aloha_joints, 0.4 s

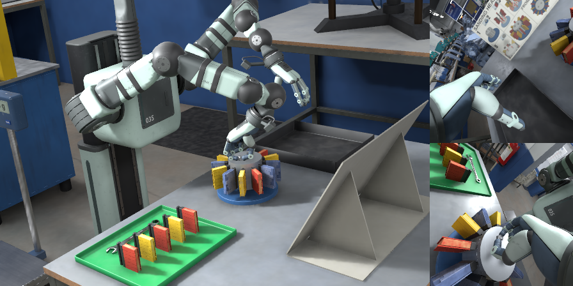R joints 127 -17 14 65 -36 -97 -148, 457 -33 101, 1 1 -100, -88 -47 -1, 2, tips 16 29 90, 16 51 91, 6 38 53, -9 36 47. L joints 158 53 49 129 66 -4 -21, 442 243 184, 0 1 -100, -100 4 0, 81, tips 13 10 103, 18 -89 104, 3 -89 105, -11 -90 102. Torso joints 597. Base. Camera 1416 -1276 784, -60 71 -37, 79 61 -9
[2.753, 0.918, 0.854, 2.254, 1.150, -0.077, -0.370, 1.00, 0.013, 0.010, 0.103, 0.018, -0.089, 0.104, 0.003, -0.089, 0.105, -0.011, -0.090, 0.102, 2.216, -0.302, 0.247, 1.136, -0.626, -1.700, -2.588, 0.03, 0.016, 0.029, 0.090, 0.016, 0.051, 0.091, 0.006, 0.038, 0.053, -0.009, 0.036, 0.047, 0.597, 0.000, 0.000, 0.000]

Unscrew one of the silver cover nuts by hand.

[2.753, 0.916, 0.855, 2.254, 1.150, -0.078, -0.368, 1.00, 0.013, 0.010, 0.103, 0.018, -0.089, 0.104, 0.003, -0.089, 0.105, -0.011, -0.090, 0.102, 2.186, -0.113, 0.409, 1.194, -0.391, -1.603, -2.320, 0.07, 0.016, 0.027, 0.090, 0.015, 0.053, 0.091, 0.006, 0.037, 0.054, -0.009, 0.036, 0.047, 0.597, 0.000, 0.000, 0.000]
